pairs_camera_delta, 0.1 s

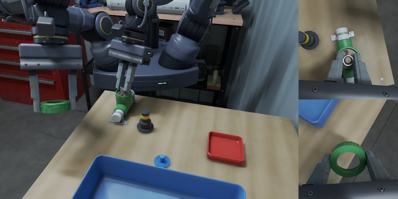R -193 12 475, 0 99 15, -92 6 -39, 56. L -74 -39 662, -22 95 22, -86 -30 42, 17. Camera 433, 2 -82 -57

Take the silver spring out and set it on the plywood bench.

R: position x=+0 y=+0 z=+0 grip=-10 | L: position x=+0 y=-11 z=-8 grip=-8
